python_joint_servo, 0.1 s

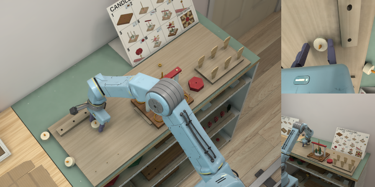R joints 0 42 15 85 -3 58 78, 633 158 38, 1 34 -94, 100 -1 0, 52. Torso joints 451. Base. Camera -111 452 1400, 44 -32 -84, -65 -76 -5
arm.servo_j([-0.004, 0.734, 0.254, 1.491, -0.048, 1.019, 1.357])
arm.gripper.move(0.052)
torso.move(0.451)
base.move(0.000, 0.000, 0.000)

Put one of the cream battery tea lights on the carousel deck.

arm.servo_j([-0.003, 0.735, 0.255, 1.489, -0.050, 1.022, 1.353])
